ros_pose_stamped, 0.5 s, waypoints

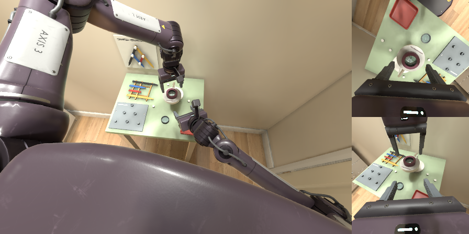R 444 89 194, 63 52 -58, 64 -77 0, 72. L 562 186 186, 0 0 -100, -61 79 0, 85. Camera 118 20 759, 45 15 -88, 31 -95 0
right_pose: {position: {x: 0.4444, y: 0.0892, z: 0.1936}, orientation: {x: -0.835, y: -0.305, z: -0.432, w: 0.155}}
right_gripper: {position: 0.0720}
left_pose: {position: {x: 0.5615, y: 0.1865, z: 0.1864}, orientation: {x: -0.324, y: 0.946, z: -0.001, w: 0.001}}
left_gripper: {position: 0.0850}

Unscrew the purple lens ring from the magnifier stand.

right_pose: {position: {x: 0.4437, y: 0.0889, z: 0.1940}, orientation: {x: -0.835, y: -0.305, z: -0.431, w: 0.155}}
left_pose: {position: {x: 0.5612, y: 0.1879, z: 0.1416}, orientation: {x: -0.324, y: 0.946, z: -0.001, w: 0.001}}
left_gripper: {position: 0.0740}
